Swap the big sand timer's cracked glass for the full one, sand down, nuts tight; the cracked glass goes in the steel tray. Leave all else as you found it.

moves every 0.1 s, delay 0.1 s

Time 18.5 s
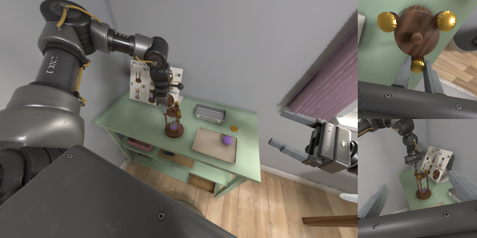C549 R568566303424507565564492576110e638603216 L480613366500600500502500400024e425521352

L501500500500440500500e498506502
L501500500500441500500
L501500500500441500500
L501500500500441500500e499501500
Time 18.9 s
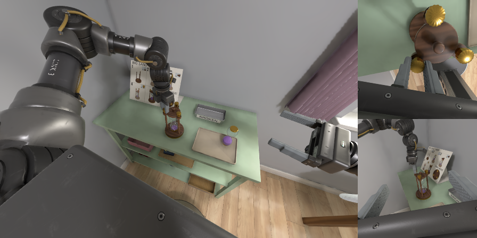C549 R568566303424507565564492576110e638604216 L480614366500600500576500435024e424524353

L501500500500441500500e502493498
L501500500500440500500
L501500500500441500500
L501500500500441500500e499504501
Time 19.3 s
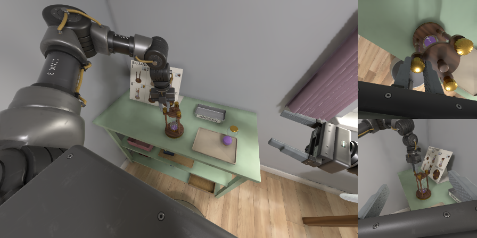C549 R568566303424507565564492576110e638604217 L480613366500600500599500513024e424523353

L501500500500441500500e502498500
L501500500500441500500e502494499
L501500500500441500500
L501500500500441500500
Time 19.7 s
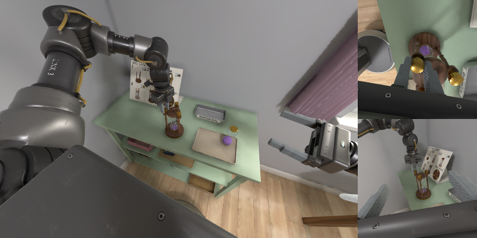C549 R568566303424507565564492576110e638604216 L480614366500600500557500582024e424523353

L501500500500441500500e499505501
L501500500500441500500e502496499
L501500500500441500500e502493498
L501500500500441500500
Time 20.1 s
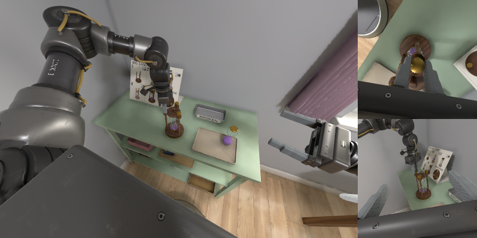C549 R568566303424507565564492576110e638604216 L480613366500600500478500598024e424524353

L501500500500441500500
L501500500500441500500
L501500500500444500500e499503501
L501500500500464500500
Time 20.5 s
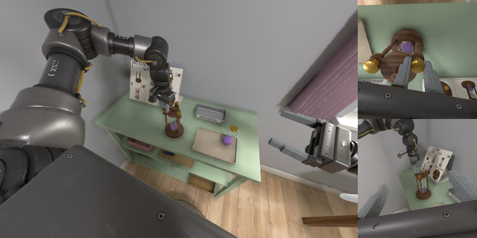C549 R568566303424507565564492576110e638603216 L480613365500600500413500549024e424525353

L501500500500485500500
hold
hold
L501500500500501500510
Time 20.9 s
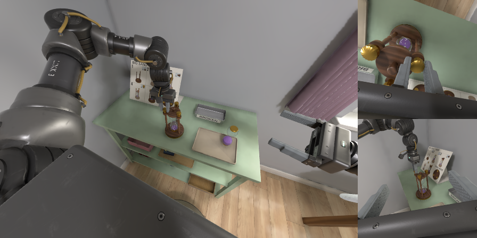C549 R568566303424507565564492576110e638604216 L480613365500600500404500528024e424525353

L501500500500501500508
hold
hold
L499500500500504500500
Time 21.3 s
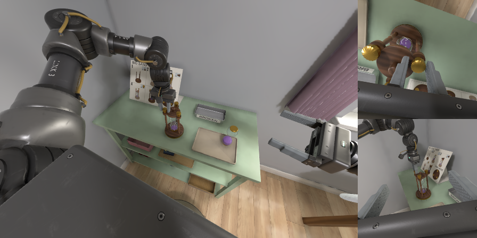C549 R568566303424507565564492576110e638604216 L480613365500600500404500529032e424525353

L499500500500523500500
L500500500500544500500
L500499500500557500500
L500499500500559500500e502493498
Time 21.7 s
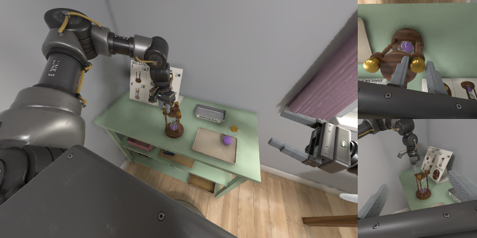C549 R568566303424507565564492576110e638604216 L480613366500600500423500564032e424525353

L500500500500560500500
L500500500500559500500
L500500500500559500500e502492498
L500500500500559500500
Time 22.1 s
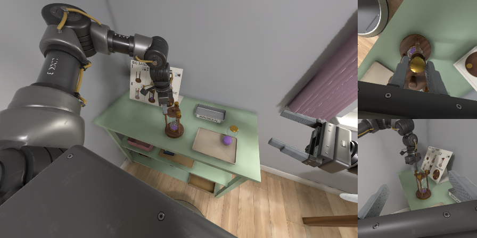C549 R568566303424507565564492576110e638603216 L480613366500600500497500600032e424522352

L500500500500559500500
L500500500500559500500
L500499500500559500500e502492498
L500499500500559500500
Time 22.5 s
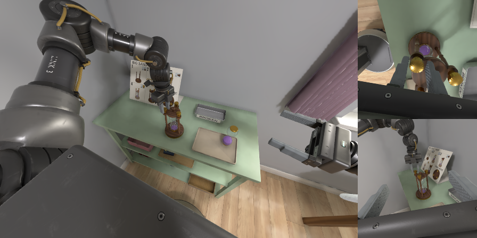C549 R568566303424507565564492576110e638603216 L480613366500600500572500569032e425520352

L500500499500559500500
L500500499500559500500e498503501
L499500500500559500500
L499500501500560500500
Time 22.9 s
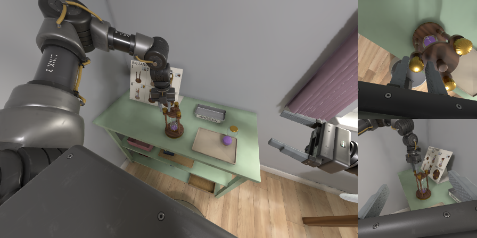C549 R568566303424507565564492576110e638604216 L480613366500600500600500494032e426519351

L500500500500560499500
L501500499500560499500e498502500
L500500499500559500500
L499500500500559500500
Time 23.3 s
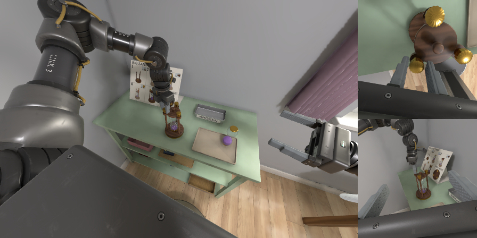C549 R568566303424507565564492576110e638604216 L480613366500600500562500421032e426519351

L500500501500559500500
L500500500500558500500e499503501
L500499500500559500500
L500500500500559500500
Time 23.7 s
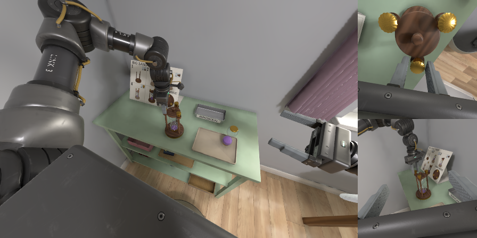C549 R568566303424507565564492576110e638604216 L480613366500600500484500401032e426518351

L500500500500560500500
L500500499500560500500e499500500
L500500500500560500500
L500500500500555500500
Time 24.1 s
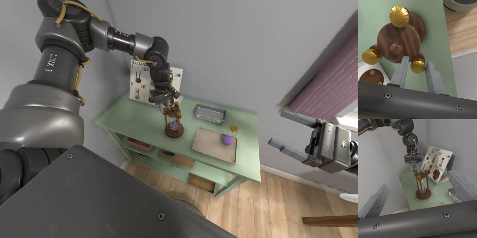C549 R568566303424507565564492576110e638604216 L480613366500600500415500447032e426518351

L500500500500535500500
L500499500500514500500
L500499500
L500500500500500500468
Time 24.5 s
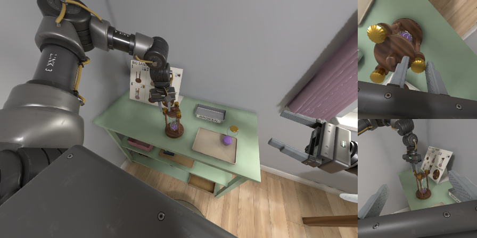C549 R568566303424507565564492576110e638604216 L480613366500600500401500486032e426518351

hold
hold
L501500500
hold
hold
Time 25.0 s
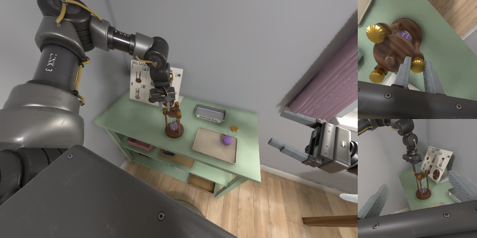C549 R568566303424507565564492576110e638604216 L480613366500600500401500486024e426518351

L501500500500477500500
L501500500500453500500
L501500500500442500500
L501500500500441500500
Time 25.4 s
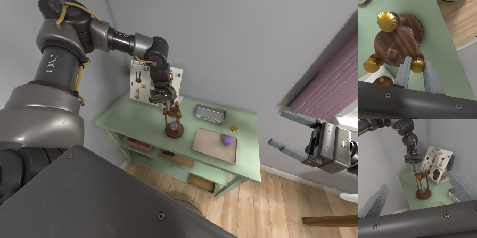C549 R568566303424507565564492576110e638604216 L480613366500600500415500448024e426519351

L501500500500440500500
L501500500500439500500e498504501
L501500500500439500500
L501500500500440500500
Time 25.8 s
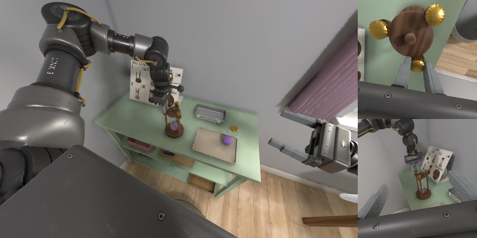C549 R568566303424507565564492576110e638603216 L480613366500600500481500402024e425522352

L501500500500440500500
L501500500500440500500e498504501
L501500500500441500500e501496499
L501500500500440500500
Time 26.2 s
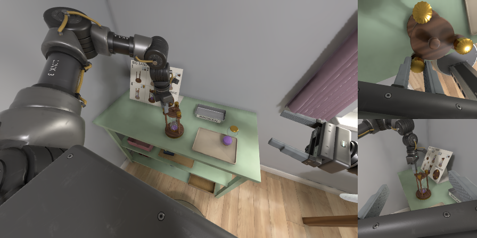C549 R568566303424507565564492576110e638603216 L480613365500600500560500420024e424524353

L501500500500441500500e500499500
L501500500500441500500
L501500500500441500500e500500500
L501500500500440500500e501496499
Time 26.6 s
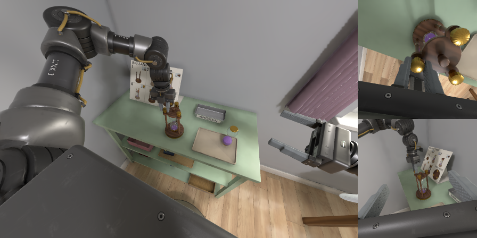C549 R568566303424507565564492576110e638604216 L480613365500600500600500491024e424524353

L501500500500441500500
L501500500500441500500
L501500500500441500500e499504501
L501500500500441500500e502496499
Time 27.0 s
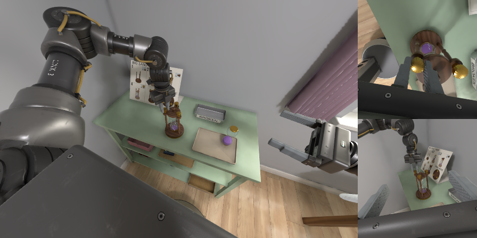C549 R568566303424507565564492576110e638604216 L480613365500600500573500568024e424524353

L501500500500441500500e502495499
L501500500500441500500
L501500500500440500500
L501500500500440500500e500501500
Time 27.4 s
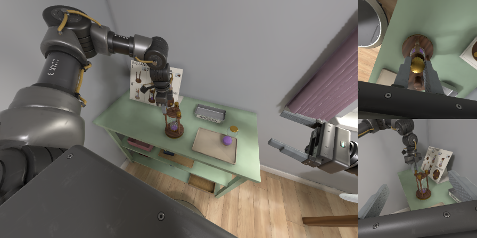C549 R568566303424507565564492576110e638604216 L480613366500600500499500600024e424523353

L501500500500441500500e502493498
L501500500500441500500
L501500500500440500500
L500500500500445500500e498504501
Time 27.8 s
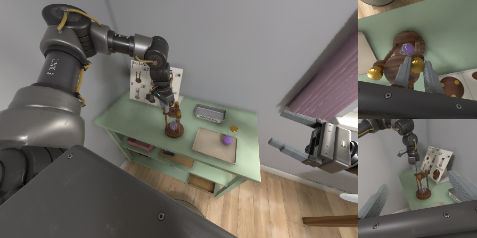C549 R568566303424507565564492576110e638603217 L480613366500600500425500566024e424523353

L500500500500464500500
hold
hold
hold
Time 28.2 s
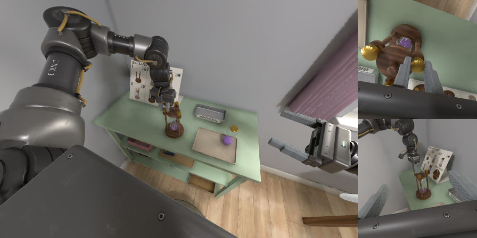C549 R568566303424507565564492576110e638603216 L480613365500600500404500529024e424524353

L501500500500500500510
L501500500500500500508
hold
hold
L499500500500504500500
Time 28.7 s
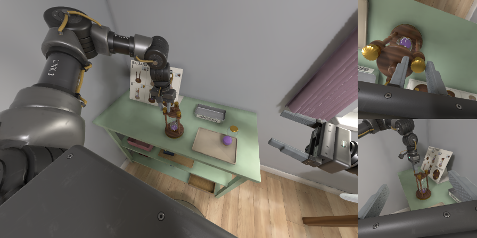C549 R568566303424507565564492576110e638603216 L480613365500600500404500529032e424524353

L499500500500523500500
L500500500500544500500
L500499500500556500500e502493498
L500499500500560500500
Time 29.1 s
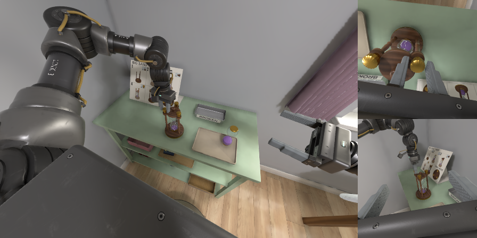C549 R568566303424507565564492576110e638603216 L480613366500600500417500556032e424524353

L500500500500559500500
L500500500500559500500e502492498
L500500500500559500500
L500500500500559500500
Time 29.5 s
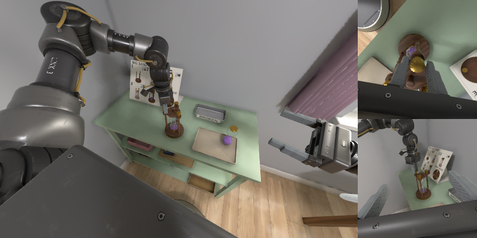C549 R568566303424507565564492576110e638603216 L480613366500600500486500599032e425521352

L500500500500559500500
L500500500500559500500e503492498
L500500500500559500500e501497499
L500499499500559500500
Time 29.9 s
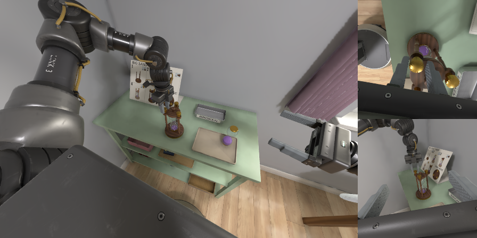C549 R568566303424507565564492576110e638604216 L480613366500600500564500576032e426519351

L499500500500559500500
L500500500500560500500
L500500500500559500500
L500499500500559500500e498505502
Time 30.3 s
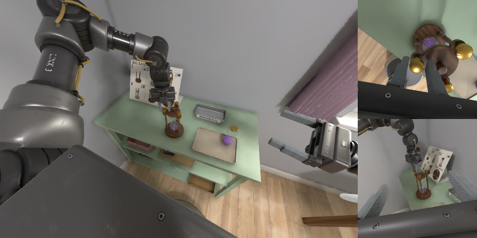C549 R568566303424507565564492576110e638603216 L480613366500600500600500504032e426518351

L500499500500559500500
L499500500500559500500
L500501500500559500500
L501500499500559499500e498502500
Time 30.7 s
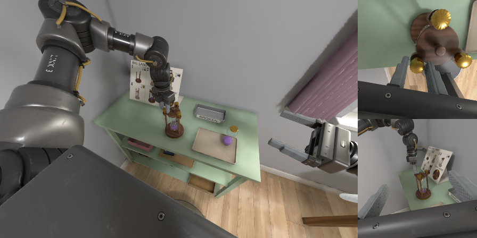C549 R568566303424507565564492576110e638604216 L480613366500600500570500428032e426519351

L500500499500560500500
L499500500500559500500
L500500501500559500500
L500500500500559500500e499502501
